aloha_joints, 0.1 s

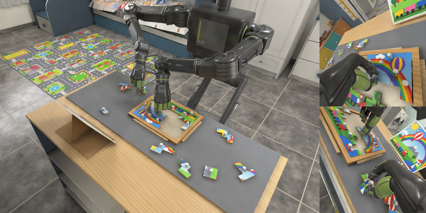R joints 82 74 -107 130 -132 42 -139, 386 -227 33, 0 0 -100, 85 52 0, 19, tips 15 30 125, 24 63 125, 6 64 126, -10 40 66, -22 39 60. L joints 87 0 -105 88 58 -97 128, 478 -31 42, -1 0 -100, -80 -60 1, 5, tips 15 -35 124, 24 -53 126, 7 -56 125, -10 -41 64, -22 -39 58. Torso joints 304. Base. Camera 1093 455 732, -60 -47 -65, -63 78 3
[1.511, 0.005, -1.836, 1.529, 1.006, -1.690, 2.227, 0.05, 0.015, -0.035, 0.124, 0.024, -0.053, 0.126, 0.007, -0.056, 0.125, -0.010, -0.041, 0.064, -0.022, -0.039, 0.058, 1.434, 1.298, -1.867, 2.266, -2.312, 0.726, -2.428, 0.20, 0.015, 0.030, 0.125, 0.024, 0.063, 0.125, 0.006, 0.064, 0.126, -0.010, 0.040, 0.066, -0.022, 0.039, 0.060, 0.304, 0.000, 0.000, 0.000]

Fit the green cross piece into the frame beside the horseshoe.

[1.506, 0.002, -1.838, 1.521, 1.003, -1.686, 2.226, 0.01, 0.015, -0.037, 0.124, 0.024, -0.052, 0.125, 0.006, -0.056, 0.125, -0.010, -0.041, 0.064, -0.021, -0.039, 0.058, 1.434, 1.298, -1.867, 2.267, -2.312, 0.726, -2.428, 0.20, 0.015, 0.030, 0.125, 0.024, 0.063, 0.125, 0.006, 0.064, 0.126, -0.010, 0.040, 0.065, -0.022, 0.039, 0.060, 0.304, 0.000, 0.000, 0.000]
